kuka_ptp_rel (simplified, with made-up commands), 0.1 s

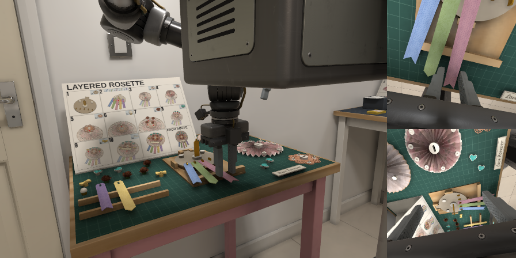R joints 98 43 -96 118 -69 10 75, 466 -198 203, -1 31 -95, -100 -3 0, 110. L joints 87 -9 -115 115 -69 -13 34, 320 -5 40, 0 0 -100, 3 -100 0, 27. Torso joints 762. Base. Camera -167 301 279, 89 -41 -22, -43 -90 -5

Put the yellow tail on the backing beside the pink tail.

R: PTP_REL {A1 0.00, A2 -0.06, A3 0.00, A4 -0.03, A5 -0.01, A6 0.00, A7 0.02}
L: PTP_REL {A1 0.97, A2 3.03, A3 -0.01, A4 4.08, A5 -0.30, A6 -0.68, A7 0.75}
